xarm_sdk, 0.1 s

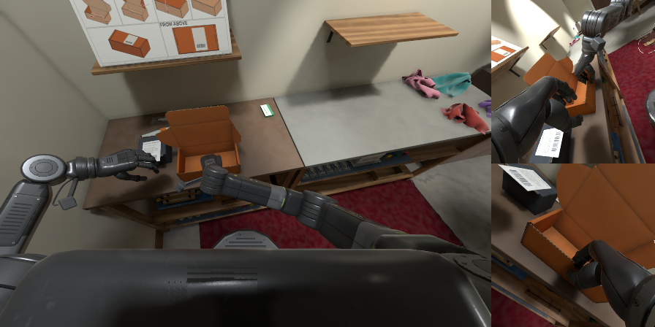R 386 148 808, 13 4 -99, 94 32 14, 0, tips 16 40 122, 22 52 125, 4 50 124, -13 48 121, -27 50 110. L 323 331 913, 17 -29 -94, -46 82 -34, 35, tips 15 -22 124, 21 -72 125, 4 -72 125, -13 -72 122, -27 -74 109. Base. Head 0 58. Camera 66 4 1410, 52 0 -86, 0 -100 0
right.set_servo_cartesian([386.0, 148.0, 808.2, 172.0, 0.1, 108.9])
right.set_gripper_position(0)
right.move_thumb(16.3, 39.8, 122.5)
right.move_index(21.7, 52.2, 125.1)
right.move_middle(4.2, 50.5, 124.0)
right.move_ring(-12.7, 48.4, 121.3)
right.move_little(-27.1, 49.7, 109.5)
left.set_servo_cartesian([323.4, 331.1, 913.2, -160.1, 0.2, -150.4])
left.set_gripper_position(309)
left.move_thumb(15.0, -22.0, 124.2)
left.move_index(21.2, -71.6, 125.2)
left.move_middle(4.1, -72.2, 125.3)
left.move_ring(-12.5, -72.3, 121.6)
left.move_little(-27.5, -74.3, 109.2)
base.move(0.0, 0.0, 0.0)
head.move(0.0, 58.1)

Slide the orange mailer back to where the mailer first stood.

right.set_servo_cartesian([384.3, 148.3, 808.8, 172.0, 0.2, 109.1])
right.move_thumb(19.7, 67.8, 107.6)
right.move_index(19.0, 32.7, 115.0)
right.move_middle(4.8, 42.7, 119.8)
right.move_ring(-11.6, 44.9, 119.8)
right.move_little(-27.1, 49.6, 109.5)
left.set_servo_cartesian([320.6, 331.8, 913.2, -159.8, 0.1, -150.0])
left.set_gripper_position(307)
left.move_thumb(15.2, -21.9, 124.2)
left.move_index(21.1, -71.4, 125.3)
left.move_ring(-12.5, -72.0, 121.6)
left.move_little(-27.7, -74.6, 109.2)
base.move(0.8, 2.0, -0.4)
